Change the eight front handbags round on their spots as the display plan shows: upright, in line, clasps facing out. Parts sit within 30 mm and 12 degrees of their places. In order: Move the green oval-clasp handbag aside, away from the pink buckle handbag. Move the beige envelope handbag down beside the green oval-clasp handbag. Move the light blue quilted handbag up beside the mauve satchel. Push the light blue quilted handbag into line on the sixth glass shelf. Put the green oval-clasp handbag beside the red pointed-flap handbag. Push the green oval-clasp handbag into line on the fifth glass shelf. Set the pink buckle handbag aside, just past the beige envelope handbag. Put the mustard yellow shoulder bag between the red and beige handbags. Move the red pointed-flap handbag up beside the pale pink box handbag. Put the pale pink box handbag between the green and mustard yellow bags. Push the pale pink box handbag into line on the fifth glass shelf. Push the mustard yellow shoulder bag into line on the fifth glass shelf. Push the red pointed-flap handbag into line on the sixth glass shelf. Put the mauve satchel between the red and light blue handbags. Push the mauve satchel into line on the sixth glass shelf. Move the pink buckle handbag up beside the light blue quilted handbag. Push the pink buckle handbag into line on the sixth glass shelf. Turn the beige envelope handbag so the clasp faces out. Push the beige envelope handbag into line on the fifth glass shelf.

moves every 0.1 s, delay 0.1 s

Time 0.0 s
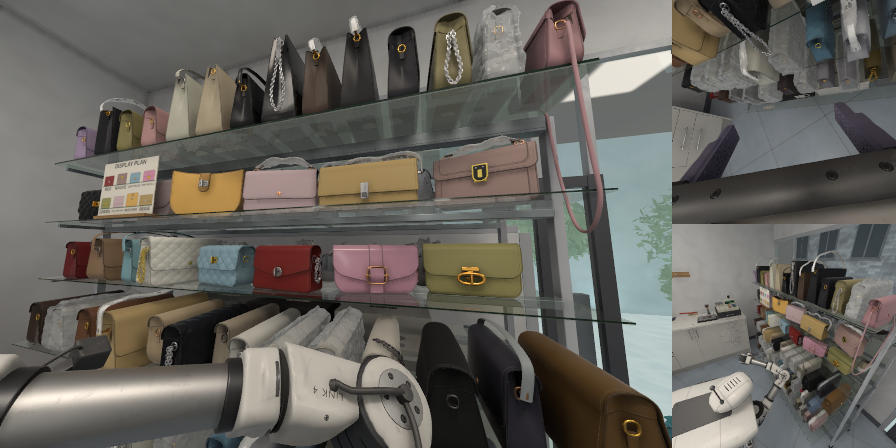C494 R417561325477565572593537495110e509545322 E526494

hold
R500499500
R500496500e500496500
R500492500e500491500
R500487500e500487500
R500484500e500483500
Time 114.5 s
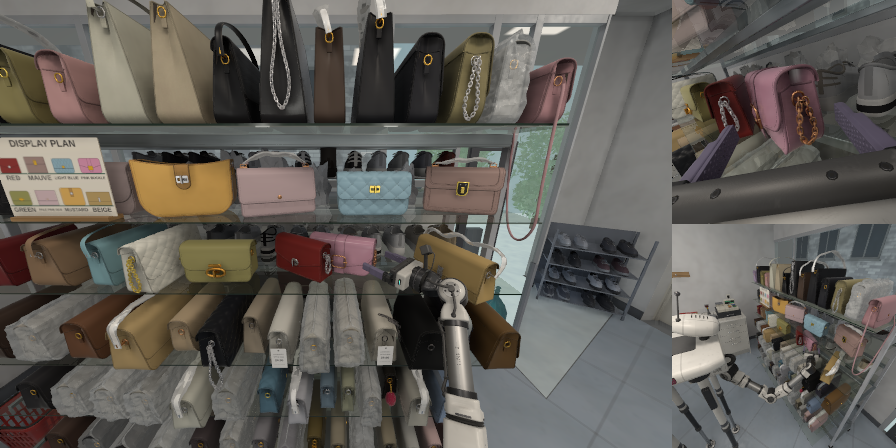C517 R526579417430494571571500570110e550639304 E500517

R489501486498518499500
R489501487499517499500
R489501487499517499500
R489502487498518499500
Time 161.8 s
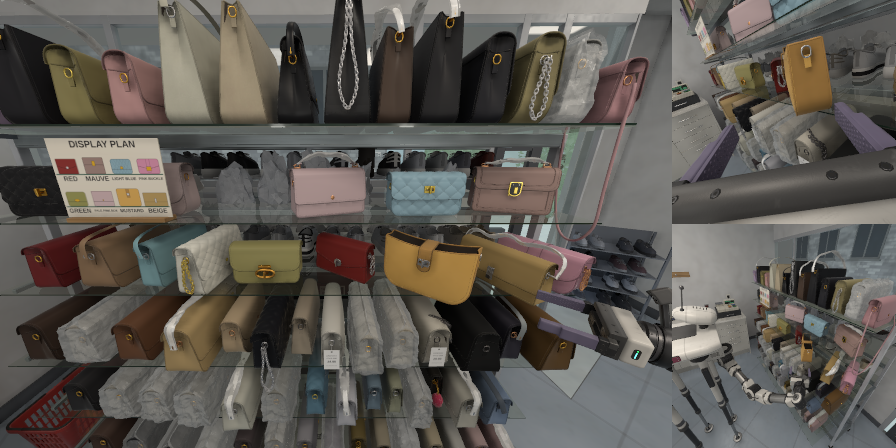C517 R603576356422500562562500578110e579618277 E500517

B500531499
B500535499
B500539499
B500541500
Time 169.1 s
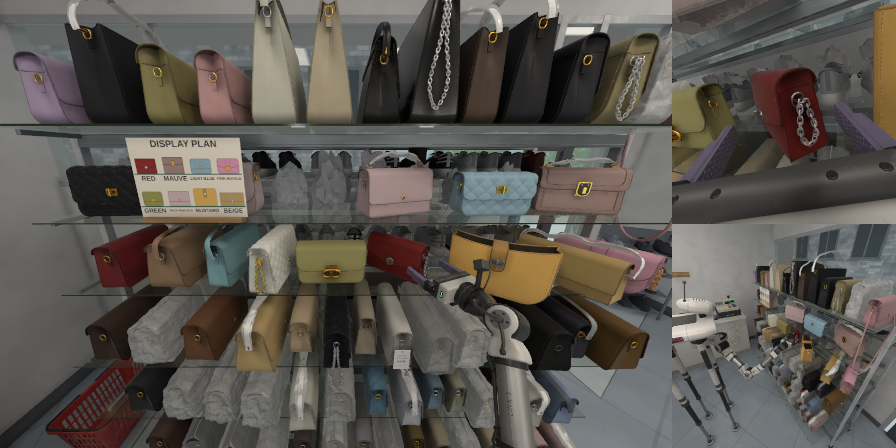C517 R561579405461492592592500539110e560643287 E500517

R499500508500503500500
R498500522499509500500
R495500532499511500500
R493500533500507500500
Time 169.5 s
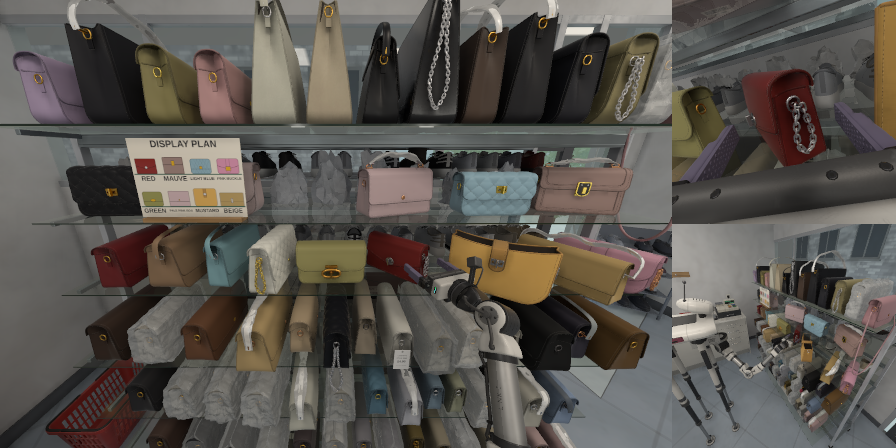C517 R561579411468493594595500532110e560643289 E500517

R489500525500503500500
R482500513
R475499501
R472500493
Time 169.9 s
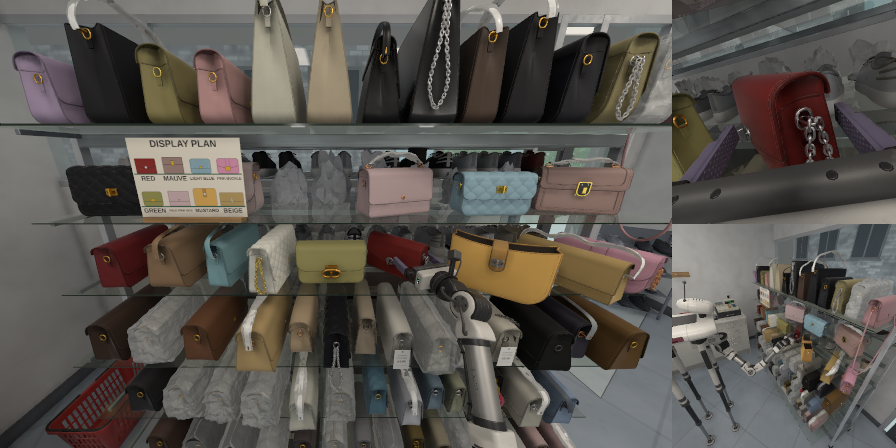C517 R555579420472493596596500528110e558641294 E500517

R470500489
R468501489
R468500494
R469501501
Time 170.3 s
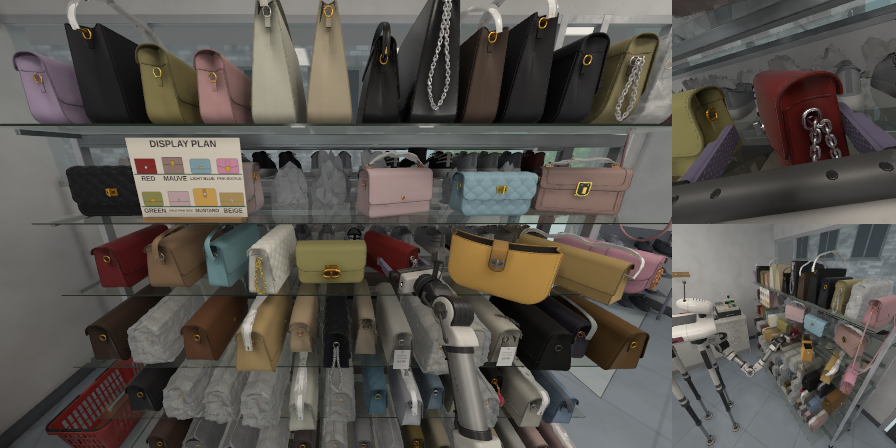C517 R541578415472493596596500528110e553646294 E500517

R478500509
R494500515
R506500517
R511500517
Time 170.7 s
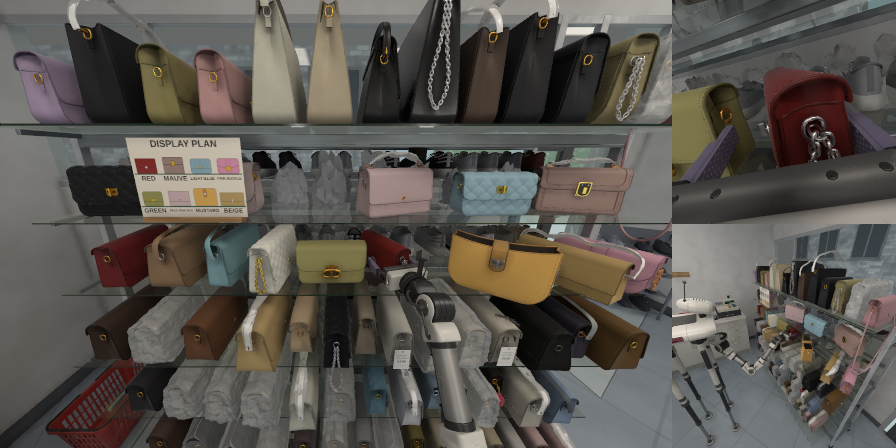C517 R536579419472493596596500528110e552646296 E500517

R509500514
hold
hold
hold
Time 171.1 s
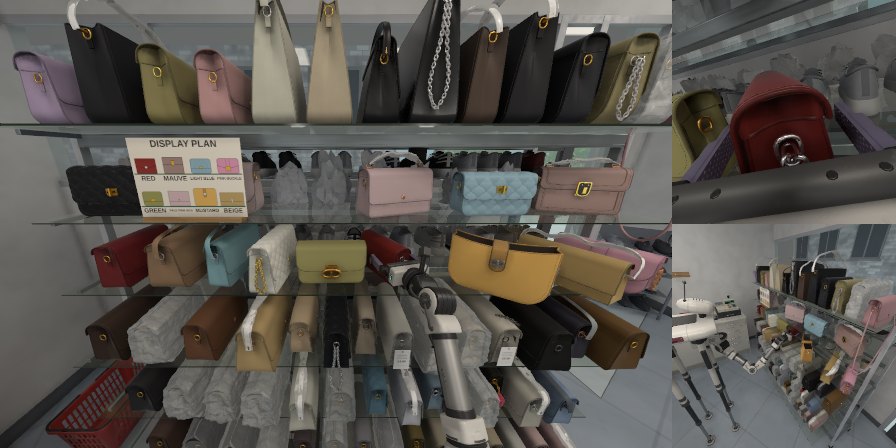C517 R539578424472493596596500528110e553642299 E500517

R500500500500500500460
R500500500500500500460
R500500500500500500460
hold
R500501500500500500460
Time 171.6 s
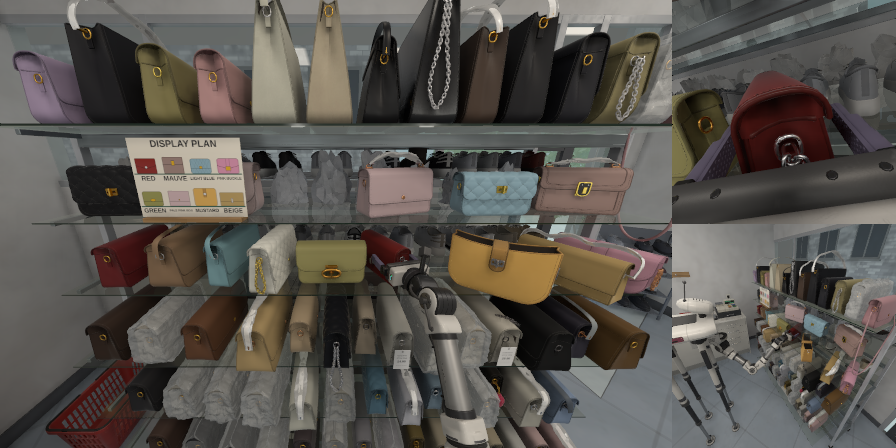C517 R539578424472493596596500528095e553642299 E500517

R500501500500500500460
R501500500500500500460
R501501500500500500490
R500501500500500500490
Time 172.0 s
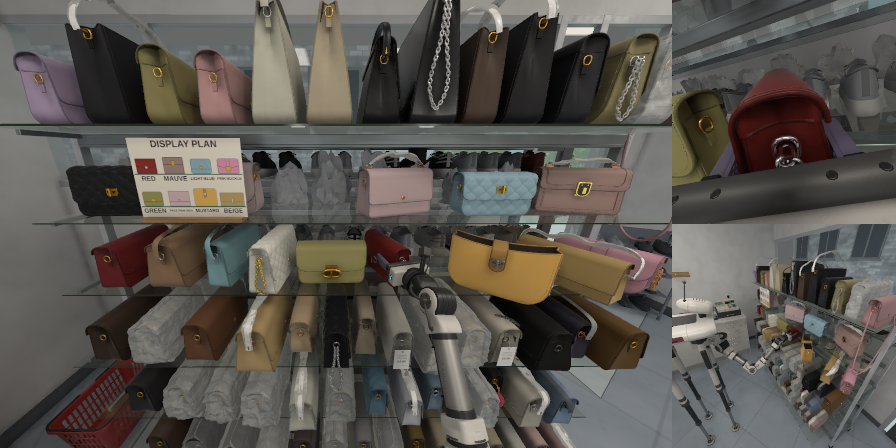C517 R539578424472493596596500528066e553642299 E500517

R500501500500500500490
R500495500501500500490
R500486500504500501500
R500475500506500502500
R500472499507500502500
R501476499506501502500
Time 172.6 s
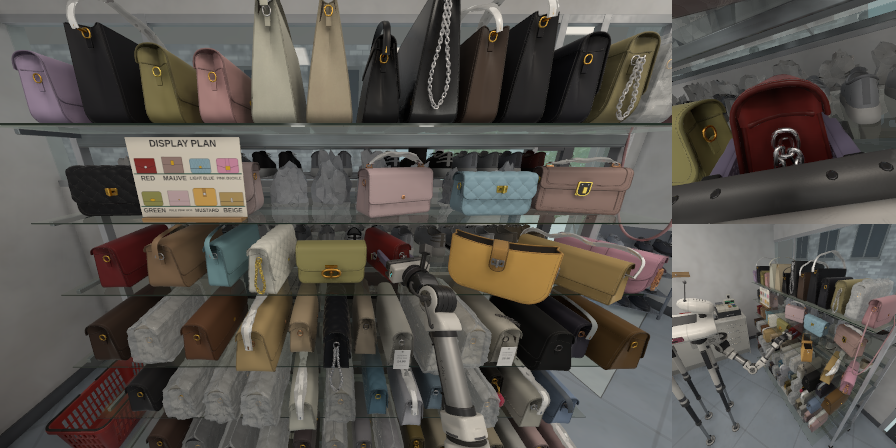C517 R539572424472488595596500529066e553640300 E500517

R500488500
R499496500502500500500
hold
hold
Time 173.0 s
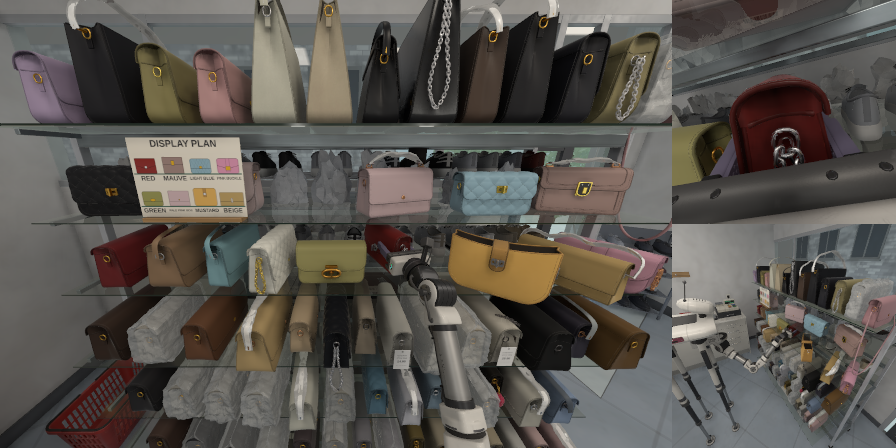C517 R539568424472484595596500528066e553640301 E500517

hold
R505498482501500501500
R509498464502500501500
R512497455503500501500
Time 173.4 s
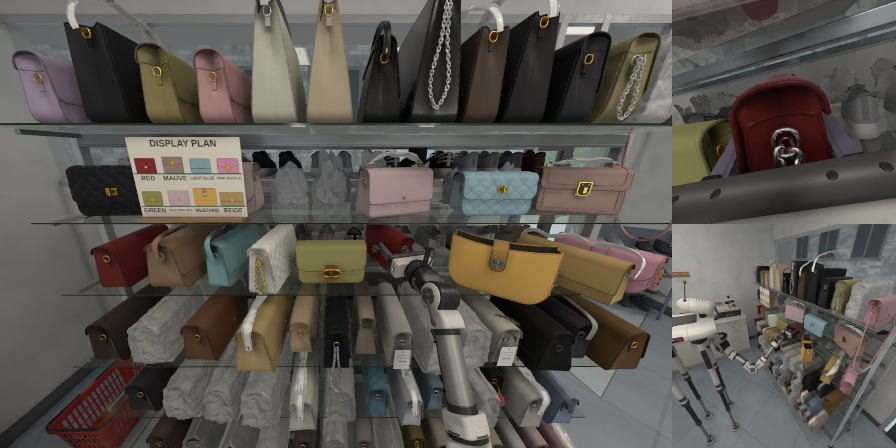C517 R541568417472483595596500528066e554643297 E500517

R510497455503499501500
R507498452502495501500
R503498448502491501500
R499497446502488500500
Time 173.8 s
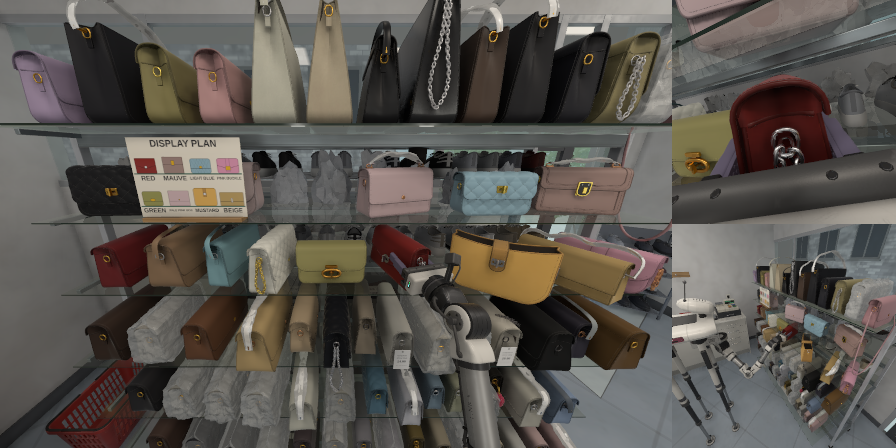C517 R544568400468481593595501532066e554649289 E500517

R496498445501486500500
R496499444501486500500
R496498443501486500500
R496498443501485500500
